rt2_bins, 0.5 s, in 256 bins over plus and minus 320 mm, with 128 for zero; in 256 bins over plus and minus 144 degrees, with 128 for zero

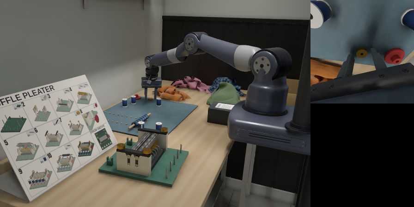R 702 -336 29, 13 -21 -97, 84 55 0, 43. Base. Camera 5 1119 510, 40 -87 -31, -91 -42 2

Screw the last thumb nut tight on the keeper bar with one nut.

0 128 128 126 128 128 128 155 128 128 128
